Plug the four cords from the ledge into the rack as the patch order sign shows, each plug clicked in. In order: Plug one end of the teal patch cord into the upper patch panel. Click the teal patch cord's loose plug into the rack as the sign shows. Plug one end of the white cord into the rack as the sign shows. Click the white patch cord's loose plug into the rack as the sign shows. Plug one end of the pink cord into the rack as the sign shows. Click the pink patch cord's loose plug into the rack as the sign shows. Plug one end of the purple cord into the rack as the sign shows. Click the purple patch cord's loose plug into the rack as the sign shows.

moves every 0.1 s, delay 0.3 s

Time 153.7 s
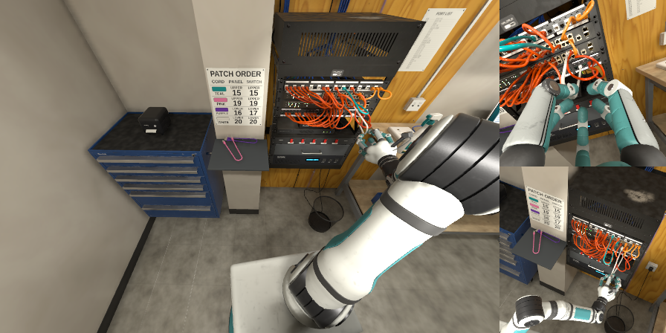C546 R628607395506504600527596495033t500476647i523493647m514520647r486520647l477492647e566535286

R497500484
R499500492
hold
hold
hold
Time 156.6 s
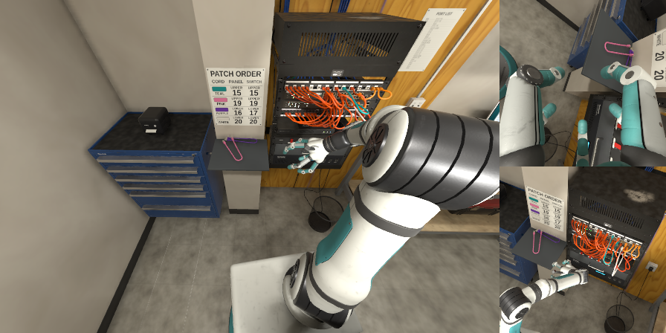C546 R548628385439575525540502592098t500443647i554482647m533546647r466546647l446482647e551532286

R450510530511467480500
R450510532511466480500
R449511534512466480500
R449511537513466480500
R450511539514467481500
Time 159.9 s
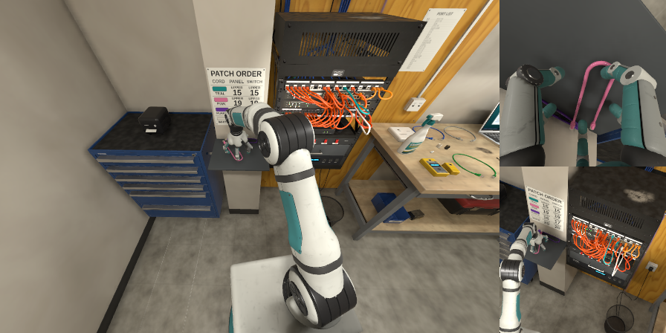C547 R485651428500596526406492532098t500443647i554482647m533546647r466546647l446482647e520554323

R495499476
R495499477
R494499477
R495499477
R496500478
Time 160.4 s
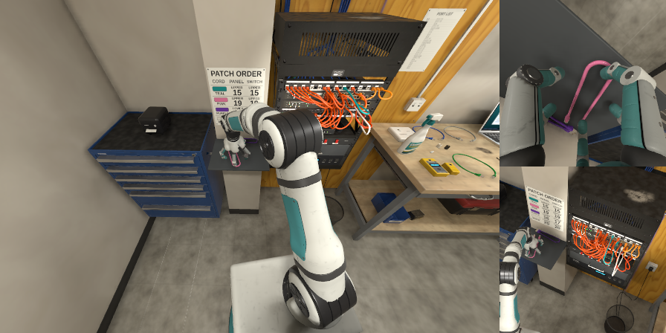C547 R482651416500596526406492532098t500443647i554482647m533546647r466546647l446482647e520548316

R496501480
R496501482
R497500484
R497499484
R497499485
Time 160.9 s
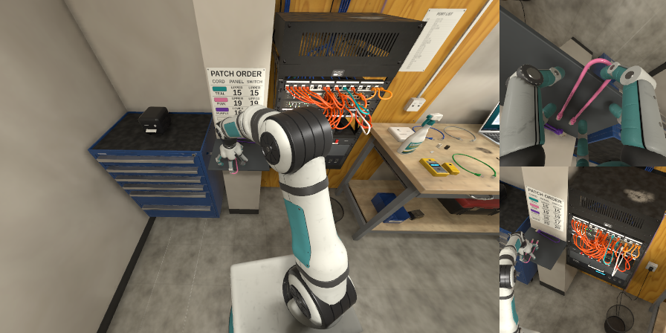C546 R479652405501596526406492532098t500443647i554482647m533546647r466546647l446482647e521543309

R498499487
R499499490
R500499494
hold
R501499499
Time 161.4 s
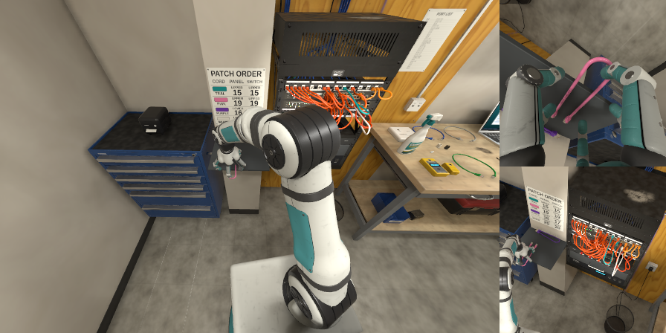C546 R477652398501596526406492532098t500443647i554482647m533546647r466546647l446482647e521541305

hold
hold
R501499497
R501499494
R501499493
R501498495
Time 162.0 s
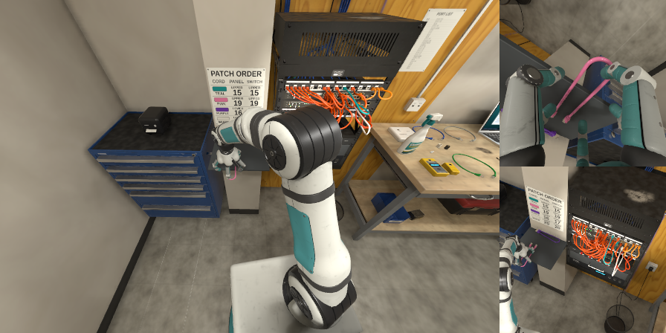C546 R477652397500597526406492532098t500443647i554482647m533546647r466546647l446482647e521540304

R502496500
R503493503
R504486503
R503478501
R503472498
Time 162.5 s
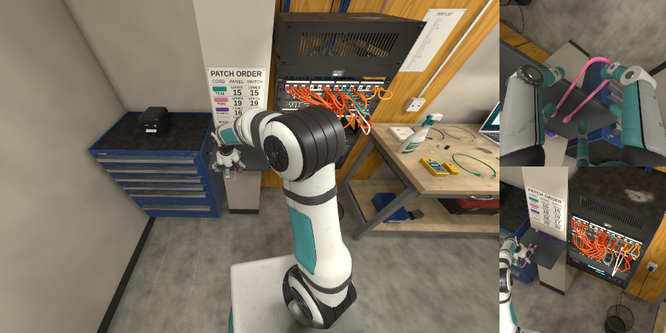C546 R477651395501596526406492532098t500443647i554482647m533546647r466546647l446482647e522540303

R503472497
R502482497
R501494498
hold
hold
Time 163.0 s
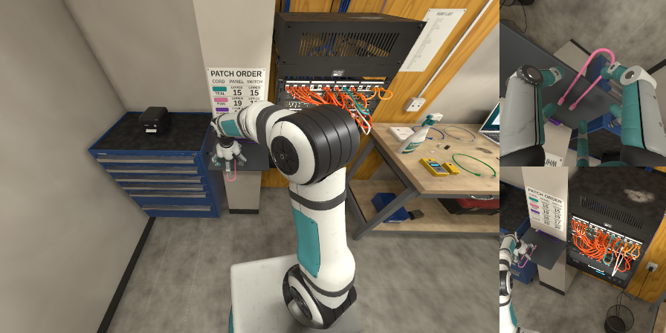C546 R478640396500596526406492532098t500443647i554482647m533546647r466546647l446482647e524537299

B499500500
B491501500
B476504500
B462506500
R501496495 B456507500
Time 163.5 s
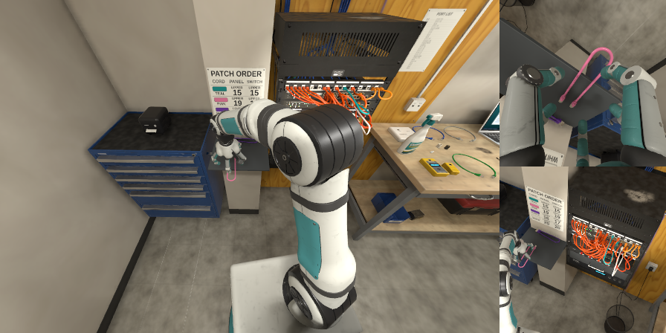C547 R478639395501597526406492532098t500443647i554482647m533546647r466546647l446482647e525537298

B459506499
B472504499
B489502500
hold
hold
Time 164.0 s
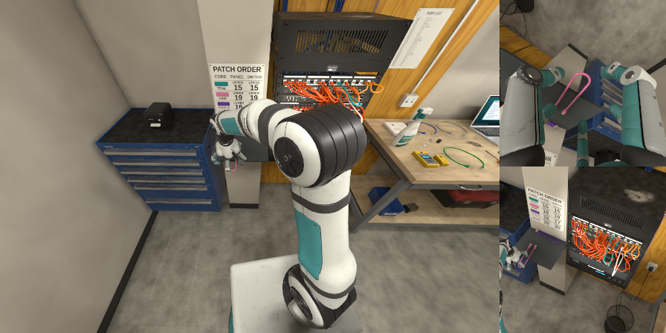C546 R478638395500596527406492532098t500443647i554482647m533546647r466546647l446482647e525537299

hold
hold
hold
hold
hold
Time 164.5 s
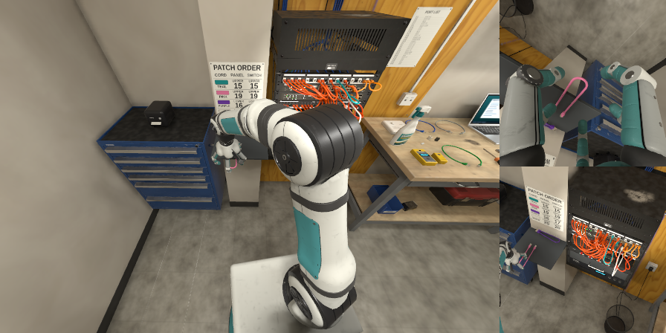C547 R478639395501597526406492532098t500443647i554482647m533546647r466546647l446482647e525537298

hold
R502499498501501503500t500504500i496501500m498497500r502497500l504501500
R503499497503503507500t500507500i493502500m496494500r504494500l507502500
R504499495504506511500t500510500i490503500m494492500r506492500l510503500
R505501494505508514500t500511500i489504500m493491500r507491500l511504500
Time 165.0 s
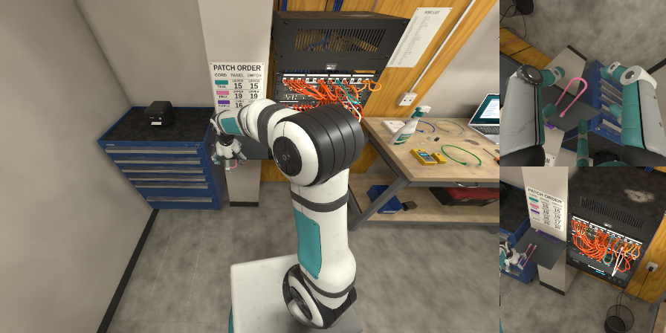C546 R478639395500596526406491532098t500443647i554482647m533546647r466546647l446482647e525537298

R506502494506508515500t500511500i489504500m493490500r507490500l511504500
R505502494507509515500t500511500i489504500m493490500r507490500l511504500
R505502494508510515500t500511500i489504500m493490500r507490500l511504500
R505503494508510514500t500511500i489504500m493490500r507490500l511504500
R505504494509509512500t500504499i494502498m496495498r503496498l506502498
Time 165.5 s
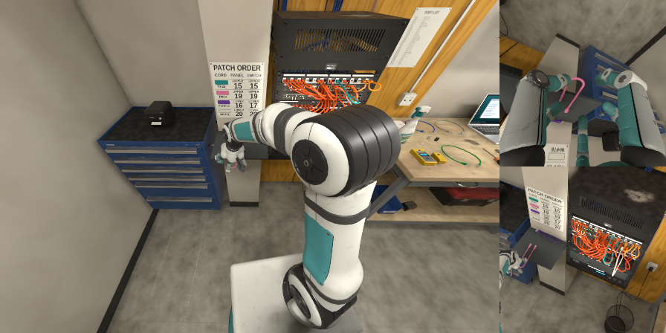C546 R479640393482592536415467541068t500458647i540487647m525534647r475534647l460487647e530534292

R505505494512507510500t500515494i480506491m487483490r512483491l520506491
R505506494515505508500t500502500i498501500m498498500r501498500l502501500
R505508494517503506500t500502500i497501500m498497500r502498500l503501500
R504509495518503505500t500511495i485505493m491487493r509488493l515505493
R504509496517505505500t500498500i502499501m502502501r499502501l498499501
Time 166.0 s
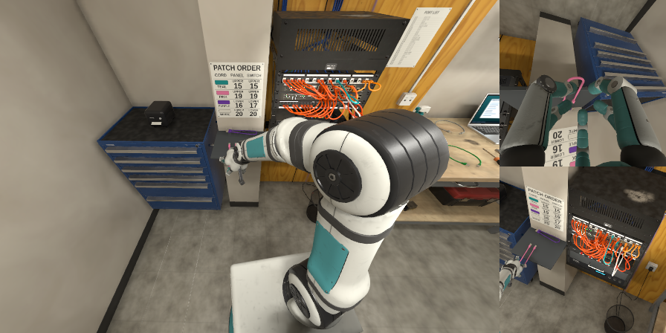C546 R480642391470577556433441545031t500475644i522493643m513518643r486519643l478493643e534531284

R505510496516508506500t500507497i491503496m495492496r506492496l509503496
R505512497516509506500t500492505i511496506m507510506r494509506l489496506
R505513498516510504500t500495503
R504514499516510503500i509497504
R503515499516510501500
